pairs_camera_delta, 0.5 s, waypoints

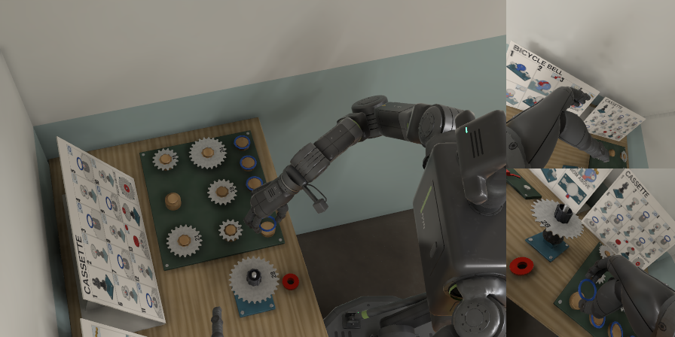R 35 135 1828, -3 53 85, -92 32 -23, 40, tips 15 18 125, 24 73 126, 6 74 126, -10 41 63, -21 39 57. L -111 295 1329, -35 -57 74, 80 -60 -8, 96, tips 15 12 123, 21 -106 124, 4 -106 125, -13 -107 122, -28 -104 102. Base. Camera 1703, 1 -52 -85

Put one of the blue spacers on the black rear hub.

R: position x=-18 y=+35 z=-117 rotation rx=-0.4 ry=-5.0 rz=-8.1 grip=-15 thumb thumb_x=+0 thumb_y=+3 thumb_z=+0 index index_x=+0 index_y=-1 index_z=+0 middle middle_x=+0 middle_y=-1 middle_z=+0 ring ring_x=+0 ring_y=+0 ring_z=+0 little little_x=+0 little_y=+0 little_z=+1 | L: position x=+0 y=+0 z=+0 rotation rx=-0.1 ry=+0.0 rz=+0.0 | base forward=+0 left=+0 turn_left=+0.0
